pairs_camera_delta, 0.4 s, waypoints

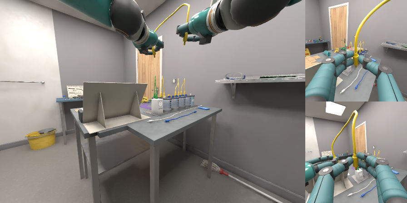R 124 -240 372, -16 -35 92, 98 0 17, 7, tips 0 -14 144, 12 8 146, -12 11 145. L 3 -232 463, 27 -16 95, 96 0 -28, 7, tips 0 12 145, 12 -11 146, -12 -12 147. Base. Camera 241, 0 -99 -14

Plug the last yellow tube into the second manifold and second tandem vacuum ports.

R: position x=+1 y=+0 z=+1 rotation rx=-0.1 ry=+0.0 rz=+0.0 grip=-7 thumb thumb_x=+0 thumb_y=+18 thumb_z=-8 index index_x=+0 index_y=-16 index_z=-8 middle middle_x=+0 middle_y=-12 middle_z=-5 | L: position x=+1 y=+0 z=+1 grip=-7 thumb thumb_x=+0 thumb_y=-27 thumb_z=-16 index index_x=+0 index_y=+21 index_z=-11 middle middle_x=+0 middle_y=+23 middle_z=-11 | base forward=+34 left=-32 turn_left=+1.6
